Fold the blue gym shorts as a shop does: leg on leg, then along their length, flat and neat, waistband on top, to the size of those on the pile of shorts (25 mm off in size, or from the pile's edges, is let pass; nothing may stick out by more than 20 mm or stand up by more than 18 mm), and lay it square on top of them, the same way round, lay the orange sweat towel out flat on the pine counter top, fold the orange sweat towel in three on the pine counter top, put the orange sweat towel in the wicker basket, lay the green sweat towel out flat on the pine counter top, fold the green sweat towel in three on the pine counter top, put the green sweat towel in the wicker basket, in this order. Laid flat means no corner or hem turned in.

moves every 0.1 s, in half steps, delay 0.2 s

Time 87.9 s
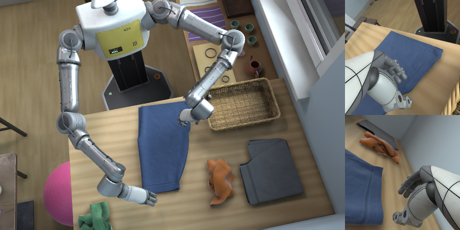C568 R447863289520598493593479469042t514522634i525580635m507580635r489580631e364817371 L505861382523597492592476470040t514478635i525422636m507421635r489421631e556792450

R496498503500500498500 B505528464
B503518476
B501508489
hold
R497498505
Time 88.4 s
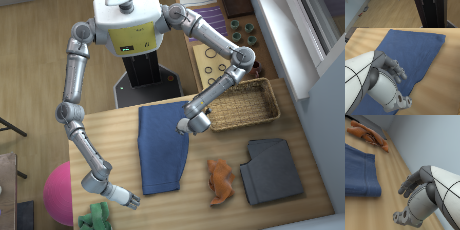C568 R429863288519598490586478455042t514522634i525580635m507580635r489580631e361817383 L502861370522597489586476455040t514478635i525422636m507421635r489421631e563791429

hold
hold
hold
R501494504t500497500i500503500m500503500r500504500 L498496500500498500500t500502500i500497500m500497500r500498500
R501490504t499494500i500507500m500506500r500507500 L498492498t499505500i500494500m500494500r500494500
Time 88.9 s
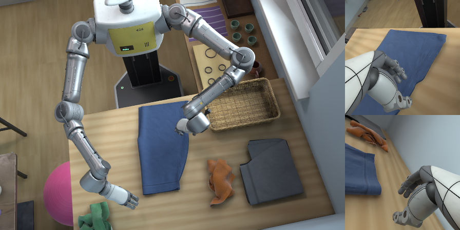C568 R429863288520598490586478454042t514522634i525580635m507580635r489580631e361817383 L502861370522597489586476455040t514478635i525422636m507421635r489421631e563791429

R501488506500502500500t498490500i500510500m500509500r500510500 L497490495498494500500t499509500i500491500m500491500r500491500
R501490506t498489500i500511500m499510500r500511500 L496490491498492502500t498511499i500490500m500490500r500489500
R503490505500504502500m499508500 L495490487498488502500t498510499i500490500m500490500r500490500
R508490507 L492490481500486502500r500494500
R508490509502504502500m500502500 L492490479498484502500i500497500m500497500
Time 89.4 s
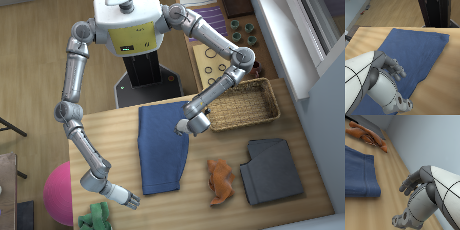C568 R429861289519598490586478454060t512513634i525589635m507589636r489590631e360817383 L502860368521597489588476459056t513485634i525413636m507413635r489412631e563791429

R508490509502506502500 L491490477498480502500
R510488508502506502500 L490490473498478502500
R510490508500506502500 L490490469497478505500
R510490510500506502500 L489492468497476505500
R512490510503506504500 L489492468499472504500
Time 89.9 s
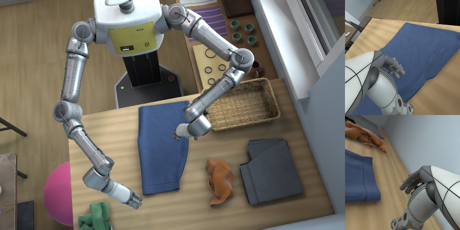C568 R432859290517598490584480450068t512509634i525593635m506594636r489594631e360816383 L500858362521597492594478474069t512492634i525407636m507406635r489406631e561791427

R512490510503506504500 L488492464499470504500
R514490509503506504500 L488492462497470505500
R512492510503508504500 L488494462496470503500e485496485
R515492511502508502500 L488494462497470505500
R514494509502508502500 L486494460497468505500
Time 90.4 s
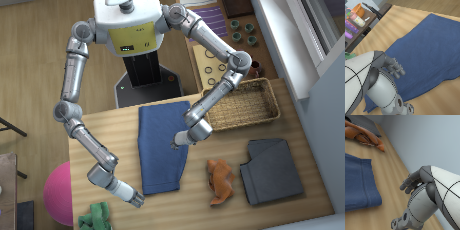C568 R435857291514599492582484444068t512509634i525593635m506594636r489594631e360816383 L497856352518598496598482499069t512492634i525407636m507406635r489406631e558792424

R514492509503508504500 L485494458495466505500
R515492511503508504500 L487494456495466505500
R515494511501508504500 L487496458497466505500
R515496511503508504500 L485496458497466505500
R517496511503508504500 L485496458497466505500
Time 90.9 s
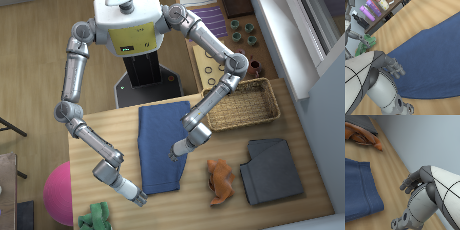C568 R439856293511599493577488438068t512509634i525593635m506594636r489594631e361815382 L493855340515599499595486529069t512492634i525407636m507406635r489406631e555791421

R517496511503508504500 L487496456495466505500
R515496511503508504500 L485498458495468505500
R514496509503508504500 L488498460497468505500e474504481
R514496509503508504500e520492498 L486500460497468505500e469500480
R514498509503508504500e520492498 L488500460497468505500
